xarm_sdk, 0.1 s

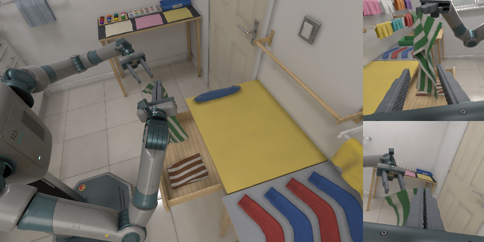R 627 34 1137, 23 97 -6, 96 -22 16, 3. L 587 239 1033, 24 -95 -21, -97 -25 0, 55. Base. Camera 582 -583 1641, 12 63 -77, 95 -29 -9
right.set_servo_cartesian([626.8, 33.6, 1136.9, 109.2, -80.0, 147.6])
right.set_gripper_position(17)
left.set_servo_cartesian([586.8, 238.8, 1032.8, 178.9, -77.8, -74.4])
left.set_gripper_position(366)
base.move(0.0, 0.0, 0.0)

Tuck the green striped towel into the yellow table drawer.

right.set_servo_cartesian([626.4, 33.9, 1143.4, 188.0, -86.6, 65.8])
right.set_gripper_position(2)
base.move(0.2, 0.0, 0.0)
